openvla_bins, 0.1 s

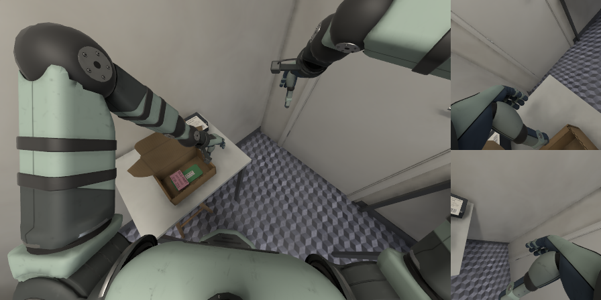R 181 -170 453, 0 56 83, 10 -82 56, 81, tips 13 -10 103, 18 89 104, 3 90 105, -11 90 102. L -41 6 653, -1 56 83, -71 58 -41, 66, tips 12 0 105, 18 -79 105, 4 -79 105, -10 -79 102. Base. Head 6 56. Camera 686, 0 -56 -83

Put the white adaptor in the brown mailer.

128 128 128 128 128 128 255 128 128 128 128 128 128 128 128 128 128 128 128 128 128 128 128 128 128 209 128 128 128 128 128 128 128 128 128 128 128 128 145 113 132 128 128
